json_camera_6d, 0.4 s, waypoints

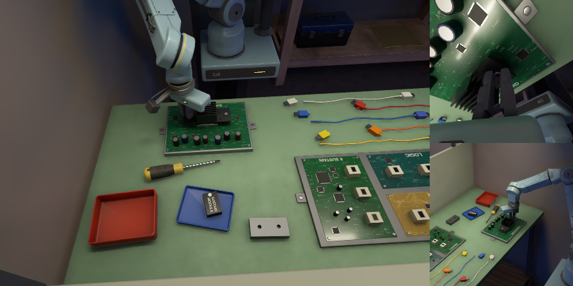R -84 -87 721, 2 61 79, -84 -42 35, 10. Camera 570, -3 -61 -79
{"arm": {"position": [-0.084, -0.087, 0.721], "rotation": [-0.547, 0.672, -0.499, -0.837, -0.421, 0.349], "gripper": 0.010}}

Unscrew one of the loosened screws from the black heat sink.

{"arm": {"position": [-0.081, -0.091, 0.724], "rotation": [-0.966, 0.221, -0.135, -0.257, -0.764, 0.591], "gripper": 0.024}}
